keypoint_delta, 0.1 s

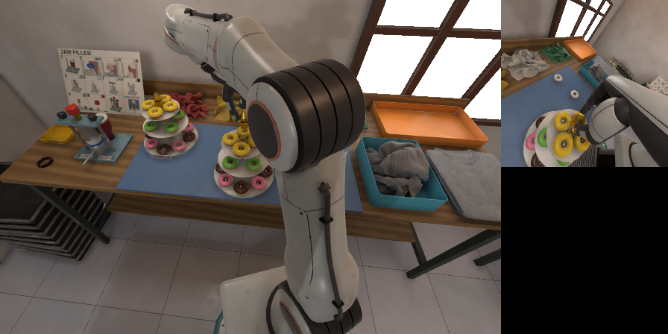R -17 441 593, 0 100 0, 99 0 12, 14, tips 21 40 177, 23 85 178, 9 65 89, -14 61 79, -31 60 72. Base. Camera 725, 0 76 65, 100 0 0

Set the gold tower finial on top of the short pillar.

R493507483514499498486499495t501510498i501491497m500500500r500500499l501500500 B500500500
